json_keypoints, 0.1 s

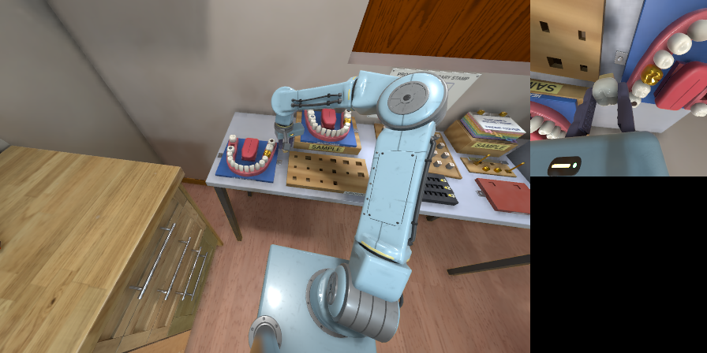R 537 236 1017, 0 -1 -100, -46 89 -1, 31. Base. Head 12 54. Camera 11 199 1529, 57 12 -81, 20 -98 0
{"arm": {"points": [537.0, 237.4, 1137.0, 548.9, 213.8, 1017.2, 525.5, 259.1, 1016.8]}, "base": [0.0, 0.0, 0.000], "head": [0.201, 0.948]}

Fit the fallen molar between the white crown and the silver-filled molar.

{"arm": {"points": [541.6, 288.3, 1151.5, 551.2, 267.8, 1031.5, 532.9, 309.1, 1031.4]}, "base": [-0.1, 0.0, 0.000], "head": [0.198, 0.949]}
